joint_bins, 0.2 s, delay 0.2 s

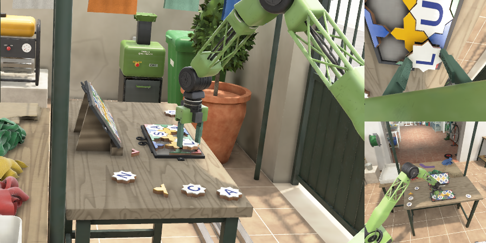R joints 8 45 96 0 39 10, 897 -110 38, 0 0 -100, -30 -95 0, 68. Torso joints 617. Base. Camera -202 1450 699, 56 -77 -29, -79 -61 9

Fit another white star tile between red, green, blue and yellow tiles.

128 129 128 128 127 128 137 128 128 128 128
